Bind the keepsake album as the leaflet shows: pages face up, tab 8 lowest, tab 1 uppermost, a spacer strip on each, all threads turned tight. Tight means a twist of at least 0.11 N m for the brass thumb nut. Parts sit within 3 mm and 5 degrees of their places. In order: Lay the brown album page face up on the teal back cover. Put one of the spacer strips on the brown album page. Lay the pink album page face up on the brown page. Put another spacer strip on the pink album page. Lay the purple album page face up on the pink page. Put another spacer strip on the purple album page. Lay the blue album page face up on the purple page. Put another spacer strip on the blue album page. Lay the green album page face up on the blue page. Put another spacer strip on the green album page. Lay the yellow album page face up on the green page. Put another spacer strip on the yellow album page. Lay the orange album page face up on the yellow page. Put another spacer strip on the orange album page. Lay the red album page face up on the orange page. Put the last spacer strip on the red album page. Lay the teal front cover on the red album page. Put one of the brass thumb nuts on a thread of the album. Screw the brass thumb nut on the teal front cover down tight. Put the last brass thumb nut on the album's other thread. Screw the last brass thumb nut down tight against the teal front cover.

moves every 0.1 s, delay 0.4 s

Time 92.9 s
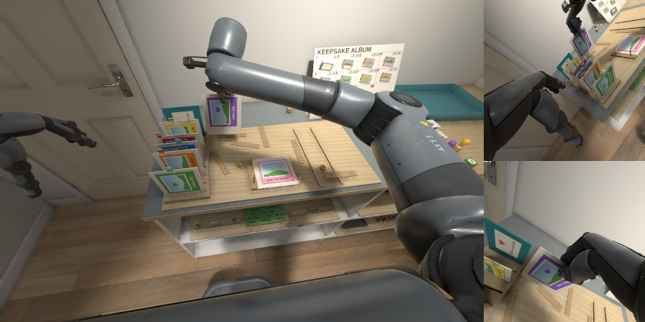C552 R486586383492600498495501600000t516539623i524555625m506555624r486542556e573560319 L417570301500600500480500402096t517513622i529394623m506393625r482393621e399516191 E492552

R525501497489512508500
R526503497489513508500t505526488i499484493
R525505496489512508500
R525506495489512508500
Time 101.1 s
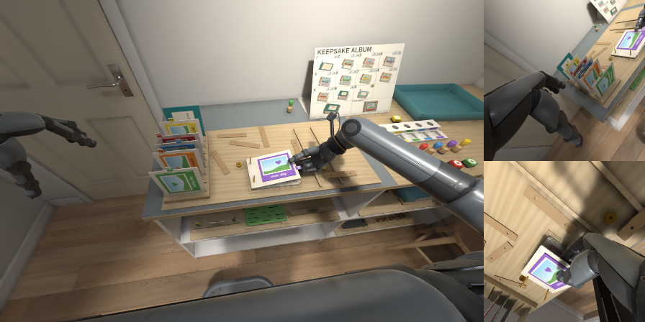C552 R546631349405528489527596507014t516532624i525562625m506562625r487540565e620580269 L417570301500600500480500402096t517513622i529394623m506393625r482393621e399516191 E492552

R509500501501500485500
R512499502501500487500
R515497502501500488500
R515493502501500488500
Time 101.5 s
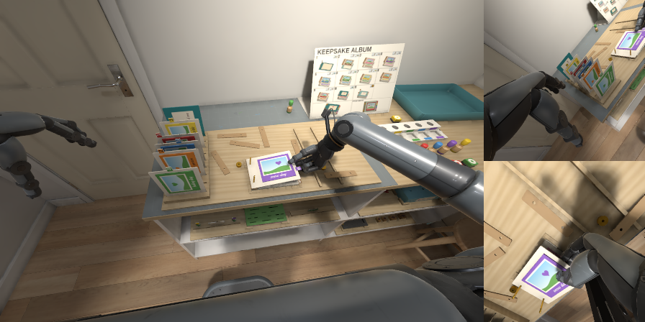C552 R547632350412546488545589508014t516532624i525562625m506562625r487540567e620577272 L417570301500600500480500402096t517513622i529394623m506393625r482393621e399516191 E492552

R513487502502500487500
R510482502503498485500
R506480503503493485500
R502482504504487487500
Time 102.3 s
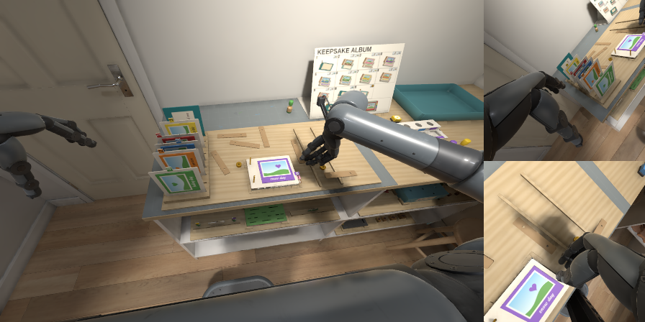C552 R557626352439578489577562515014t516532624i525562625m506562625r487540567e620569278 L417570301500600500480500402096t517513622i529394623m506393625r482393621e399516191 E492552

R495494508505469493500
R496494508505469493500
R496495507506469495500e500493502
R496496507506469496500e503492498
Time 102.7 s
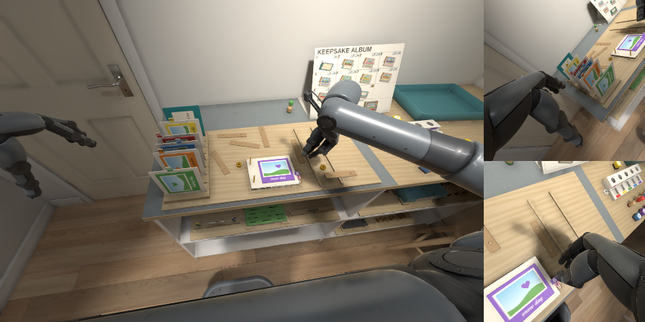C552 R557621354457587477573549548014t516532624i525562625m506562625r487540567e618567282 L417570301500600500480500402096t517513622i529394623m506393625r482393621e399516191 E492552

R497498506507470498500
R497500506507470501500
R498501506507469503500
R498501506507469503500
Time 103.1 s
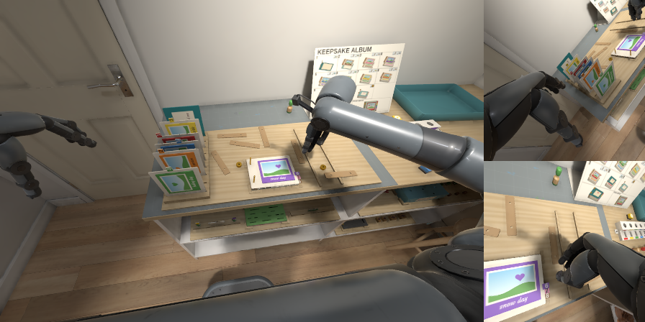C552 R556619357479593469547537580014t516532624i525562625m506562625r487540567e617566284 L417570301500600500480500402096t517513622i529394623m506393625r482393621e399516191 E492552

R498501506507469503500
R498502506507469504500
R498502506507469504500
R498501505507469503500
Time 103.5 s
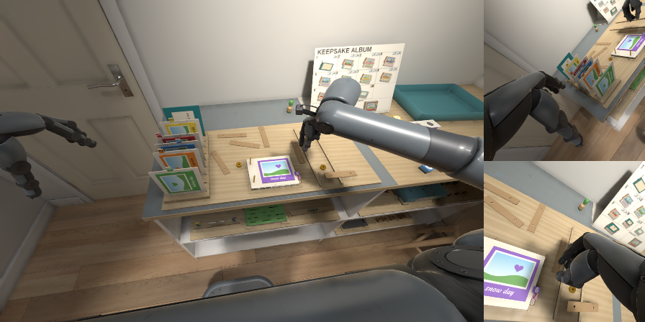C552 R555619360494596473506528596014t516532624i525562625m506562625r487540567e619563281 L417570301500600500480500402096t517513622i529394623m506393625r482393621e399516191 E492552

R498501505507469503500
R498501506507469504500
R498501506506468504500
R498502506506468503500
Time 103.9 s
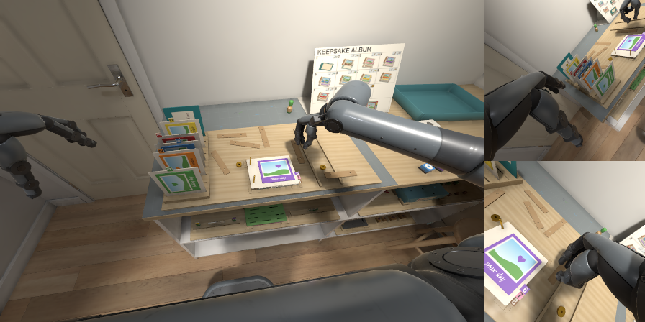C552 R554620363500598482460517590014t516532624i525562625m506562625r487540567e621562279 L417570301500600500480500402096t517513622i529394623m506393625r482393621e399516191 E492552

R498504506506470503500
R499507507505471502500
R499511509503472501500
R498515510501474501500
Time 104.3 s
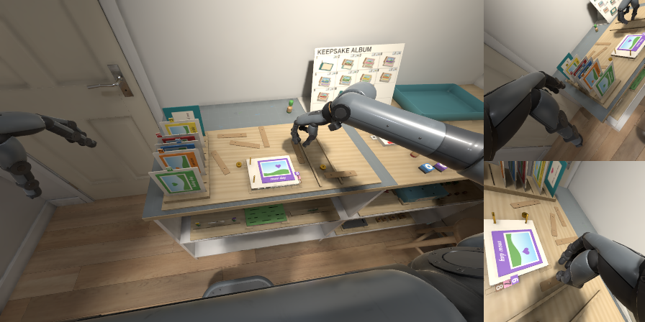C552 R553620366501600493423506563014t516532624i525562625m506562625r487540567e620564280 L417570301500600500480500402096t517513622i529394623m506393625r482393621e399516191 E492552

R497516509500476501500
R497515508500479500500
R498511507500484500500e483504519
R499507505500489500500
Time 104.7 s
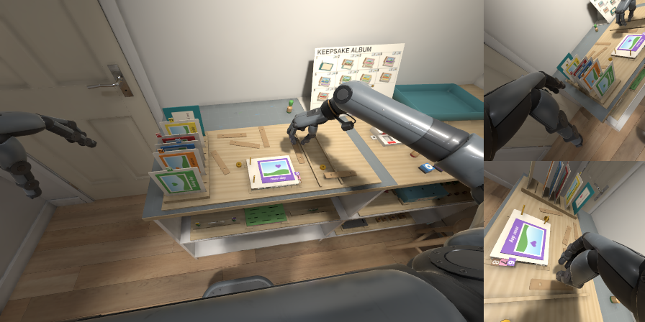C552 R553623369500600500403500525014t516532624i525562625m506562625r487540567e615570286 L417570301500600500480500402096t517513622i529394623m506393625r482393621e399516191 E492552

R500503502
hold
hold
hold
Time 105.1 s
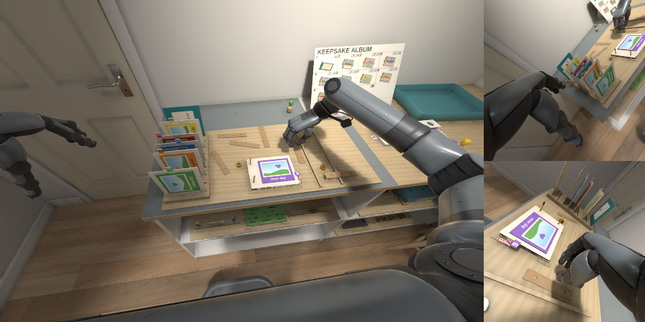C552 R551630373499600500400499494014t516532624i525562625m506562625r487540567e606575295 L417570301500600500480500402096t517513622i529394623m506393625r482393621e399516191 E492552

hold
R503503501t500498500i500502500m500502500
R506506501
R509510501
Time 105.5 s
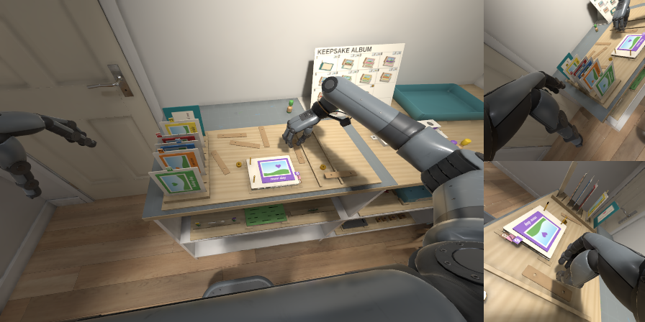C552 R551631373499600500401499489014t516532624i525562625m506562625r487540567e605575297 L417570301500600500480500402096t517513622i529394623m506393625r482393621e399516191 E492552

R511512501
R510513501501500499500
R506512501
R502510500
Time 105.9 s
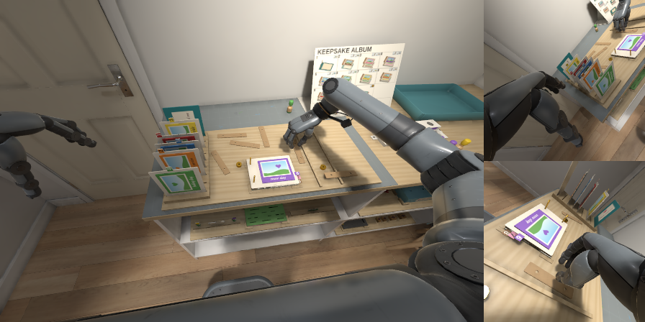C552 R554633374499600500401499490017t516530624i525564625m506564625r487540567e605576296 L417570301500600500480500402096t517513622i529394623m506393625r482393621e399516191 E492552

R501508500
R501506500
R500503500
R500502500
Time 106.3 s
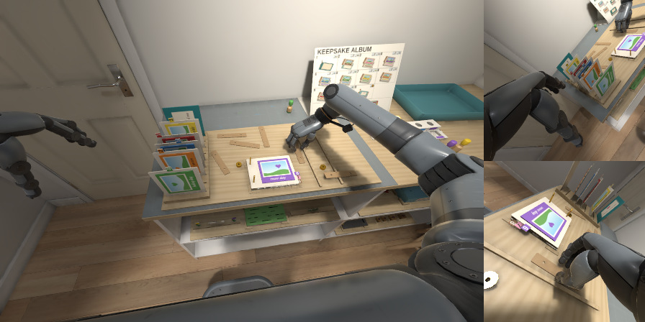C552 R556638374500600501401500490017t516530624i525564625m506564625r487540567e605577296 L417570301500600500480500402096t517513622i529394623m506393625r482393621e399516191 E492552

hold
hold
Rt501499500i500500499
Rt500505500i499494500m500495500
hold
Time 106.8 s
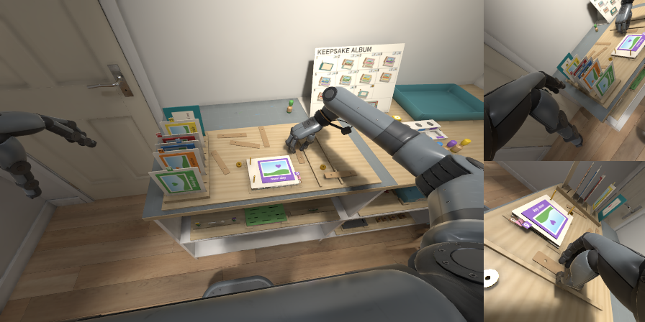C552 R557640374500600501401500490017t516530623i525564625m506564625r487540567e604578296 L417570301500600500480500402096t517513622i529394623m506393625r482393621e399516191 E492552

Rm500495500
Rt500505500i500495500m500500499
Rt501500500i500497499m500499500
Rt501504499i500496499m500497499r500500499
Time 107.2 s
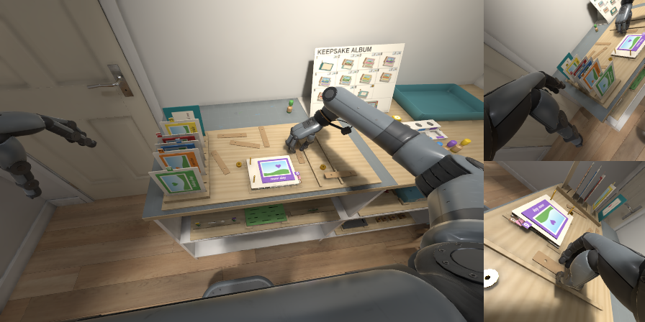C552 R557640374500600501401500490016t517531623i525563625m506563625r487540567e604578296 L417570301500600500480500402096t517513622i529394623m506393625r482393621e399516191 E492552

Rt501509497i499493497m500494498r500500497
Rt501511497i499493498m500493498
Rr500500497
Rm500494498r500500497
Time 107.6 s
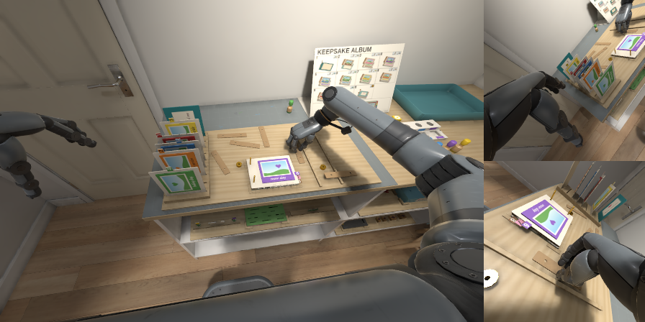C552 R557640374500600501401500490008t516534624i525558626m506560624r487540567e604578296 L417570301500600500480500402096t517513622i529394623m506393625r482393621e399516191 E492552

R501501500r500500497
R501498500r500500497
R501494500
R500490500r500500497
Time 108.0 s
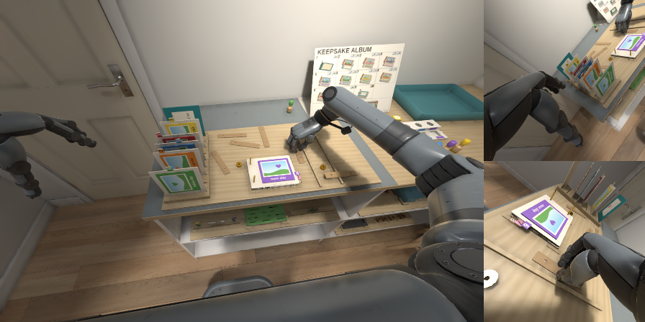C552 R557640374500600501401500490006t517534624i524555625m506559625r487540564e604578296 L417570301500600500480500402096t517513622i529394623m506393625r482393621e399516191 E492552

R500488500
R500490499
R500495500r500501498
R500499500
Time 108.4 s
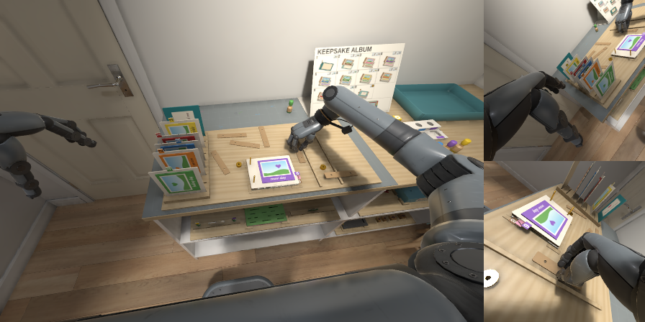C552 R557638374500600501401500490006t516534624i524555625m506559625r487541560e605578296 L417570301500600500480500402096t517513622i529394623m506393625r482393621e399516191 E492552

hold
Rr500502499
hold
R498497498
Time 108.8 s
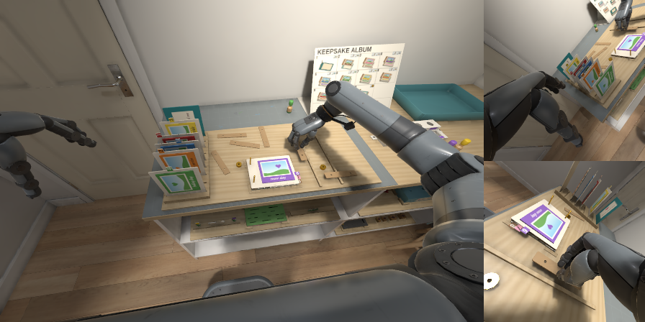C552 R557635374500600501401500490006t516534624i524555625m506559625r487541557e605577296 L417570301500600500480500402096t517513622i529394623m506393625r482393621e399516191 E492552

R494492496
R489485492
R483477487
R477474482499499500500
R472476479
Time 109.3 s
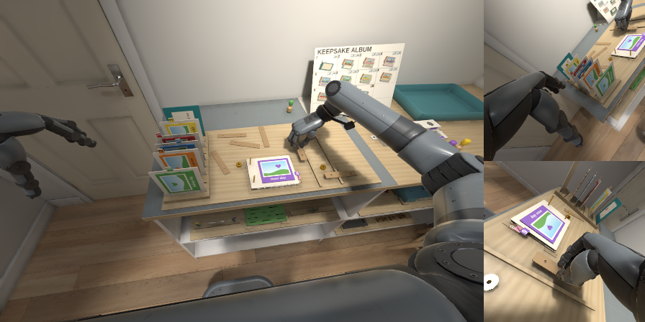C552 R556634374500600501401500490006t516534624i524555625m506559625r486543556e605576295 L417570301500600500480500402096t517513622i529394623m506393625r482393621e399516191 E492552

R468483476500499500500e506492496
R466492474500498500500e505495496
R464499473
R464504473499499501500
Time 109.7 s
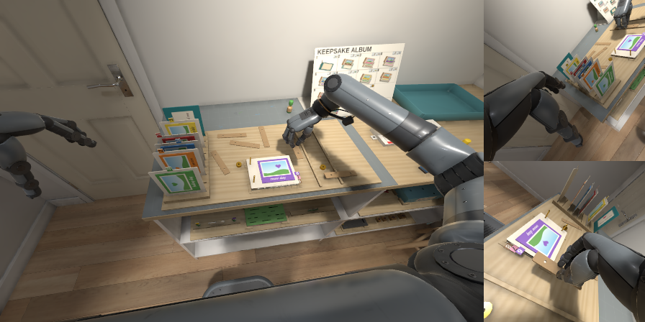C552 R548624367500600500401500489006t516534624i524555625m506559625r486543556e608574293 L417570301500600500480500402096t517513622i529394623m506393625r482393621e399516191 E492552

R466506474
R470506476500499500500
R476504482
R483502488
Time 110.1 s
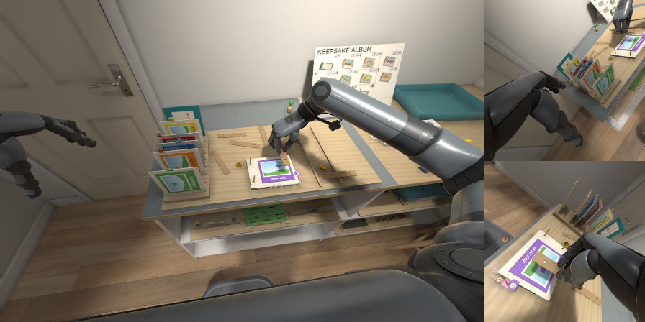C552 R531621355500600500401500487006t516534624i524555625m506559625r486543556e610573292 L417570301500600500480500402096t517513622i529394623m506393625r482393621e399516191 E492552

R491501493
R497501497
hold
hold
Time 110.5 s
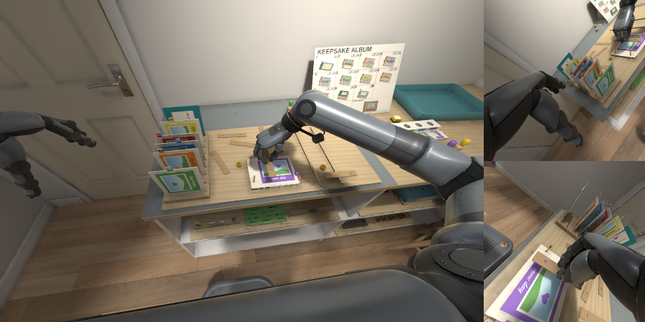C552 R521623347500600500401500486006t516534624i524555625m506559625r486543556e609575292 L417570301500600500480500402096t517513622i529394623m506393625r482393621e399516191 E492552

hold
hold
R496500500
R492500499500500501500
R487500499500501501500
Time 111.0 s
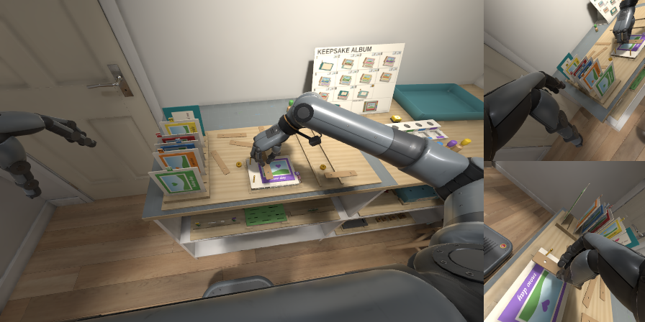C552 R519624346500600500401500486006t516534624i524555625m506559625r486543556e609576292 L417570301500600500480500402096t517513622i529394623m506393625r482393621e399516191 E492552

R484501498501502502500
R483501498
R485501498
R489501499
R492501499
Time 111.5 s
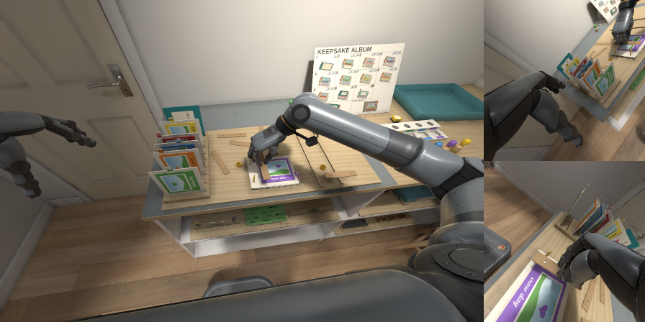C552 R516624345499600500401499486006t516534624i524555625m506559625r486543556e607577293 L417570301500600500480500402096t517513622i529394623m506393625r482393621e399516191 E492552

R496501500
R498501500
hold
hold
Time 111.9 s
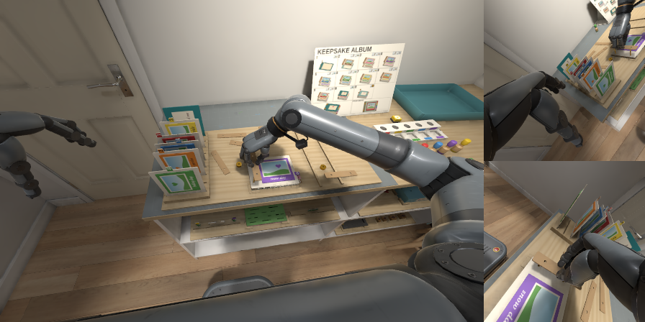C552 R509624344498600501401498488006t516534624i524555625m506559625r486543556e604579295 L417570301500600500480500402096t517513622i529394623m506393625r482393621e399516191 E492552

hold
hold
hold
hold
